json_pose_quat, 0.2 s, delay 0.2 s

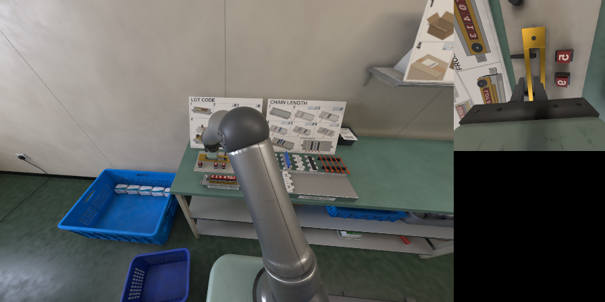R 596 274 36, 41 0 -91, -91 0 -41, 19. Camera 14 157 652, 71 7 -70, 9 -100 0
{"arm": {"position": [0.596, 0.274, 0.036], "rotation": [0.146, -0.690, 0.693, -0.149], "gripper": 0.019}}

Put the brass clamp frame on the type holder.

{"arm": {"position": [0.600, 0.275, 0.026]}}
